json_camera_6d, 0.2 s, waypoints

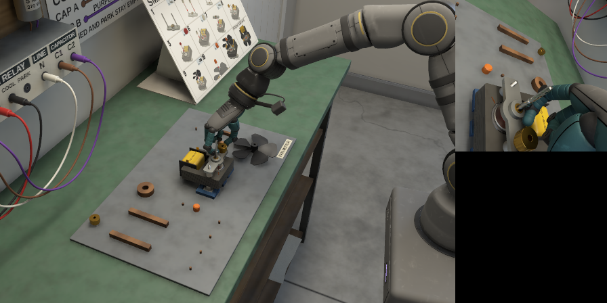R -15 -4 1071, -3 78 63, -91 24 -34, 11, tips 6 22 91, 24 54 92, 5 37 59. Base. Camera 1608, 3 -77 -63
{"arm": {"position": [-0.015, -0.004, 1.071], "rotation": [0.416, 0.583, -0.698, -0.909, 0.241, -0.340], "gripper": 0.011, "thumb": [0.006, 0.022, 0.091], "index": [0.024, 0.054, 0.092], "middle": [0.005, 0.037, 0.059]}, "base": [0.000, 0.000, 0.000]}

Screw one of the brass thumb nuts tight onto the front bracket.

{"arm": {"position": [-0.015, -0.004, 1.071], "rotation": [0.416, 0.583, -0.698, -0.909, 0.241, -0.340], "gripper": 0.003, "thumb": [0.006, 0.029, 0.090], "index": [0.024, 0.047, 0.091], "middle": [0.005, 0.037, 0.060]}, "base": [0.000, 0.000, 0.000]}
